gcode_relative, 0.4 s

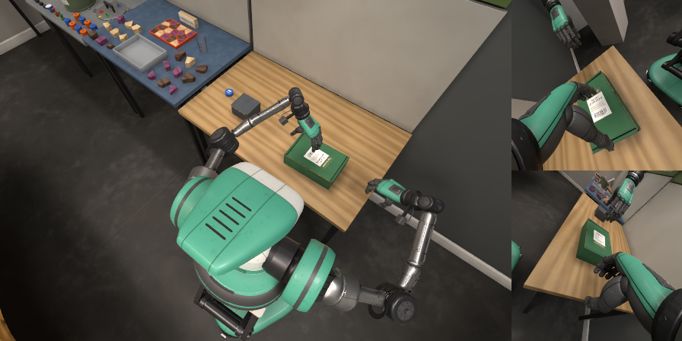R 484 -305 152, 7 13 -99, 34 93 15, 52, tips 15 14 125, 21 80 125, 4 80 125, -13 81 121, -27 83 109. L 550 52 196, 1 16 -99, 9 98 16, 96, tips 15 12 123, 21 -105 124, 4 -107 125, -13 -107 122, -28 -104 102. Base. Camera -89 -154 1124, 39 29 -88, 54 -84 -4

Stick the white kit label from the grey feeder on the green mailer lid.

T1 G91 G1 X0.0 Y0.0 Z0.0 A0.0 B0.0 C0.0 S52.0
T2 G91 G1 X-8.7 Y18.0 Z12.8
